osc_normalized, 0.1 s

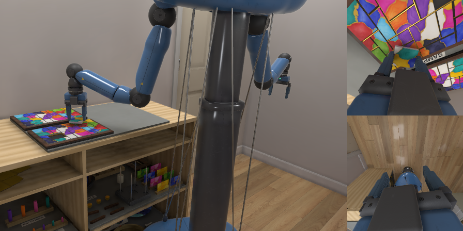R 403 -624 131, 0 0 -100, -78 -62 0, 94. L 239 573 61, 0 -1 -100, 19 98 -1, 60. Base. Camera -1180 497 532, 92 -26 -30, -25 -97 6

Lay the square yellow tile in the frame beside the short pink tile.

[0.000, 0.000, 0.000, 0.000, 0.000, 0.000, -1.00, -0.149, 0.080, -0.003, 0.001, 0.006, 0.180, -0.10, 0.000, 0.000, 0.000]
